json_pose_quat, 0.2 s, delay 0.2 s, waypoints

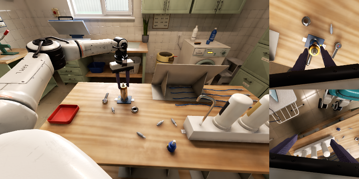R 418 -268 480, 0 0 -100, 0 100 0, 128. L 550 427 129, 0 0 -100, -87 49 0, 47. Head 35 38. Camera 141 50 531, 64 45 -62, 58 -82 0
{"right": {"position": [0.418, -0.268, 0.480], "rotation": [0.001, 0.001, 1.000, 0.001], "gripper": 0.128}, "left": {"position": [0.550, 0.427, 0.129], "rotation": [0.002, -0.504, 0.864, 0.000], "gripper": 0.047}, "head": [0.614, 0.664]}

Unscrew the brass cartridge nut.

{"left": {"rotation": [0.002, -0.501, 0.866, 0.000], "gripper": 0.027}}
